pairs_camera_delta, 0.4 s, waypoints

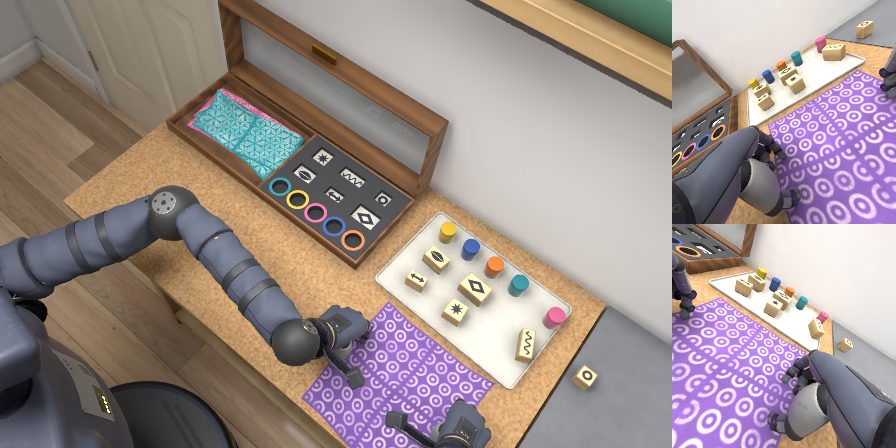R 184 354 1030, -13 43 89, 64 -65 41, 28, tips 15 17 124, 15 77 125, 7 44 74, -10 40 66, -22 39 59. L 31 235 1096, 7 59 80, -64 64 -42, 28, tips 15 -17 124, 15 -76 125, 7 -44 74, -10 -40 66, -21 -39 60. Base. Camera 1081, 2 -51 -86

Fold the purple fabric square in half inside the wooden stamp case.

R: position x=+0 y=+1 z=+2 rotation rx=-0.3 ry=+0.1 rz=+0.5 grip=-1 thumb thumb_x=+0 thumb_y=+0 thumb_z=+0 index index_x=+0 index_y=+0 index_z=+0 middle middle_x=+0 middle_y=-1 middle_z=+0 ring ring_x=+0 ring_y=+0 ring_z=+0 little little_x=+0 little_y=+0 little_z=+0 | L: position x=+0 y=+1 z=+2 rotation rx=+0.0 ry=+0.3 rz=+0.4 grip=+1 thumb thumb_x=+0 thumb_y=+0 thumb_z=+0 index index_x=+0 index_y=+0 index_z=+0 middle middle_x=+0 middle_y=+0 middle_z=+0 ring ring_x=+0 ring_y=+0 ring_z=+0 little little_x=+0 little_y=+0 little_z=+0 | base forward=+0 left=+0 turn_left=-0.1
